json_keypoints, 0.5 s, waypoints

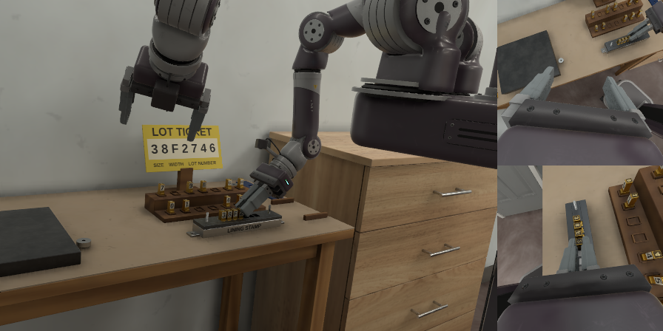R 428 -49 830, 31 68 -66, 91 -41 0, 12. L 393 297 1056, 53 -43 -73, -76 -63 -19, 94. Base. Camera -80 825 1147, 49 -85 -21, -85 -52 10
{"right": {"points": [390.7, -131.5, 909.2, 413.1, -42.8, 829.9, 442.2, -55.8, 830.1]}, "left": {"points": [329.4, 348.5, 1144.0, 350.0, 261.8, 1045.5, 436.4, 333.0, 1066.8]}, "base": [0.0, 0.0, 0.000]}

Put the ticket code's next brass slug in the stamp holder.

{"right": {"points": [390.8, -131.7, 920.4, 408.6, -41.0, 841.1, 446.9, -58.0, 841.2]}, "left": {"points": [329.4, 348.3, 1144.1, 350.0, 261.6, 1045.5, 436.4, 332.9, 1066.9]}}
